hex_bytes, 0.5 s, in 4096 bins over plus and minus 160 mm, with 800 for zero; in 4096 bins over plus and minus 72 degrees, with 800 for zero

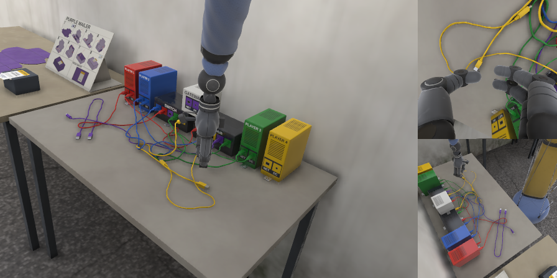R 46 584 891, 1 100 2, 1 -2 100, 22, tips 0 -23 159, 15 22 160, -15 22 160. Base. Camera 673, 5 50 87, 99 -11 0

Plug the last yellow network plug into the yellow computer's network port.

7E771B82F813806908D9C800800800800800800800800800800800800
